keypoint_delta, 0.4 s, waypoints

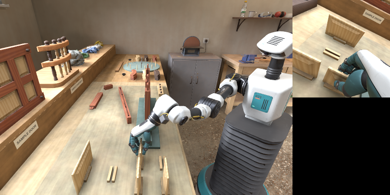R -22 506 517, 0 96 -27, -100 0 0, 11, tips 15 33 125, 21 59 125, 3 59 126, -13 59 122, -28 55 109. Base. Camera 598, 0 44 90, 100 -1 0

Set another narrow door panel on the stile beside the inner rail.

R500481501489499500510498498t502524491i499488496m501492497r500497499l500499500 B500500500
